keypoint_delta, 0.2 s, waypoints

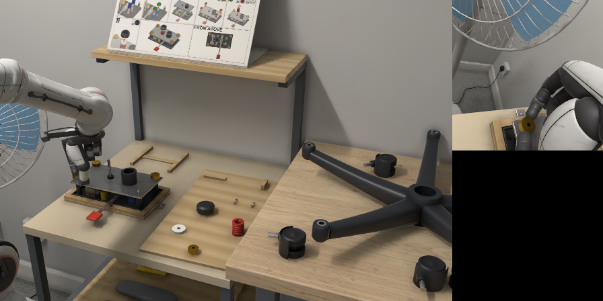R -397 727 1311, -2 100 3, -47 -4 88, 12, tips 25 42 154, 25 87 156, 9 64 90, -14 60 81, -31 59 73. Base. Camera 785, 0 44 90, 100 -1 0

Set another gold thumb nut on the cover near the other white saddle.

R500500500502500496498500504t494497500i506503500m500499503r500500502l501500502 B500500500
